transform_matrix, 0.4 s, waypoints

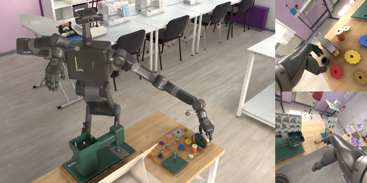R 503 9 535, 0 0 -100, 100 0 0, 96, tips 15 -12 123, 21 106 124, 4 106 125, -13 107 122, -28 104 102. L 243 817 41, 0 0 -100, -80 -59 0, 45, tips 15 -17 124, 24 -77 125, 6 -77 125, -10 -40 67, -21 -39 60. Base. Camera 1722 621 1280, -84 -14 -52, -16 99 -1
right matrix: 0.001 1.000 -0.002 0.503 1.000 -0.001 0.002 0.009 0.002 -0.002 -1.000 0.535; gripper: 0.096; thumb: 0.015 -0.012 0.123; index: 0.021 0.106 0.124; middle: 0.004 0.106 0.125; ring: -0.013 0.107 0.122; little: -0.028 0.104 0.102
left matrix: 0.595 -0.804 0.002 0.243 -0.804 -0.595 -0.001 0.817 0.002 -0.001 -1.000 0.041; gripper: 0.045; thumb: 0.015 -0.017 0.124; index: 0.024 -0.077 0.125; middle: 0.006 -0.077 0.125; ring: -0.010 -0.040 0.067; little: -0.021 -0.039 0.060
base: 0.000 0.000 0.000

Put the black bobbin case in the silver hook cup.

right matrix: 0.001 1.000 -0.003 0.503 1.000 -0.001 0.003 0.009 0.003 -0.003 -1.000 0.535
left matrix: 0.595 -0.804 0.002 0.243 -0.804 -0.595 0.000 0.817 0.001 -0.001 -1.000 0.028; middle: 0.006 -0.076 0.125
